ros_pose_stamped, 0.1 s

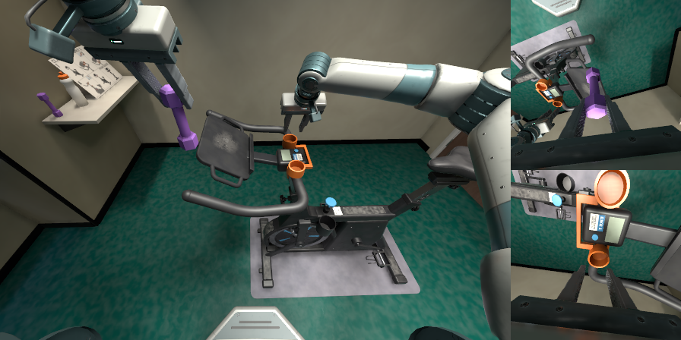R 729 -144 1100, 42 0 -91, -2 100 0, 47. L 512 167 1318, 44 -7 -89, 16 99 0, 40. Base. Head 0 47. Camera 137 1 1505, 68 0 -73, 0 -100 0
right_pose: {position: {x: 0.7285, y: -0.1439, z: 1.1000}, orientation: {x: -0.008, y: 0.976, z: 0.000, w: 0.216}}
right_gripper: {position: 0.0473}
left_pose: {position: {x: 0.5119, y: 0.1673, z: 1.3176}, orientation: {x: 0.077, y: 0.970, z: -0.018, w: 0.229}}
left_gripper: {position: 0.0396}
base: {forward: 0.0000, left: 0.0000, turn_left: 0.000}
head: {pan: 0.000, tilt: 0.820}

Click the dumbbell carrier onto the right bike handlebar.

right_pose: {position: {x: 0.6886, y: -0.1600, z: 1.1325}, orientation: {x: -0.004, y: 0.977, z: -0.001, w: 0.215}}
right_gripper: {position: 0.0522}
left_pose: {position: {x: 0.5414, y: 0.1261, z: 1.3049}, orientation: {x: 0.101, y: 0.968, z: -0.025, w: 0.228}}
left_gripper: {position: 0.0294}
base: {forward: -0.0002, left: 0.0001, turn_left: 0.000}
